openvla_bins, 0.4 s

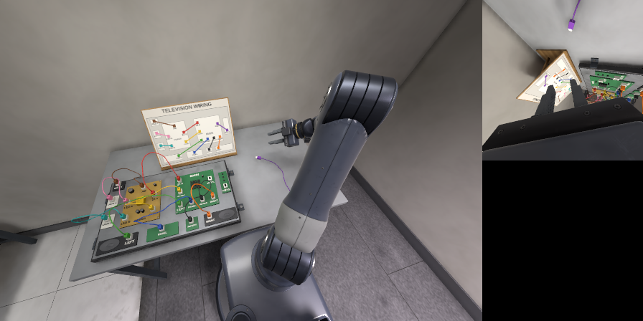R 141 -104 754, -75 14 65, 7 99 -13, 32. Base. Head -15 51. Camera 722, 0 -63 -78

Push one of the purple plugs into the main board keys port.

136 155 182 49 126 172 74 128 128 128 128 128
